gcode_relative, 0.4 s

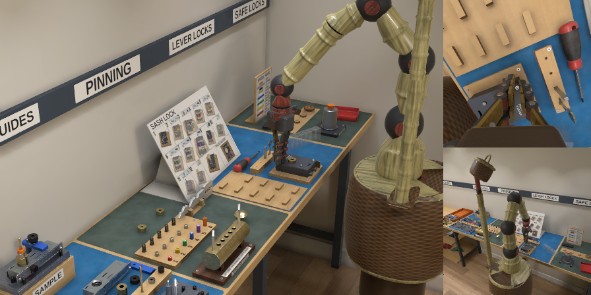R 446 91 65, 0 1 -100, 94 -34 0, 7. Base. Camera -401 2091 1137, 43 -79 -43, -88 -48 0

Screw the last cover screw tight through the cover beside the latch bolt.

G91 G1 X3.2 Y-4.8 Z-0.1 A-0.2 B0.5 C-50.7 S0.5
